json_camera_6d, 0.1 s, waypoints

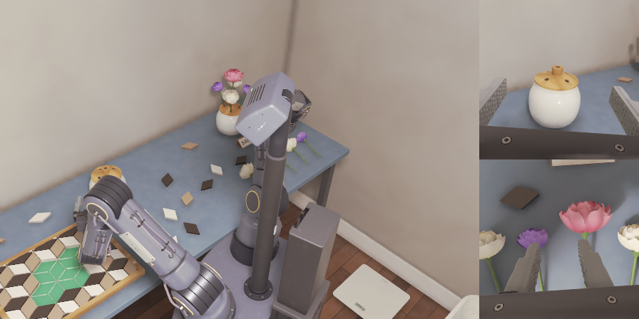R 143 -95 2007, -36 53 77, 68 -41 60, 40. L -457 131 1597, -14 -63 77, 99 -4 14, 110. Base. Camera 1322, 6 -78 -63
{"right": {"position": [0.143, -0.095, 2.007], "rotation": [-0.637, -0.741, 0.211, 0.681, -0.414, 0.604], "gripper": 0.040}, "left": {"position": [-0.457, 0.131, 1.597], "rotation": [0.060, -0.778, -0.626, 0.989, -0.039, 0.144], "gripper": 0.110}, "base": [0.000, 0.000, 0.000]}

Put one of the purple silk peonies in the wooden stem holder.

{"right": {"position": [0.179, -0.094, 2.020], "rotation": [-0.624, -0.748, 0.227, 0.701, -0.407, 0.586], "gripper": 0.040}, "left": {"position": [-0.456, 0.131, 1.597], "rotation": [0.060, -0.777, -0.626, 0.989, -0.039, 0.144], "gripper": 0.110}, "base": [0.000, 0.000, 0.001]}
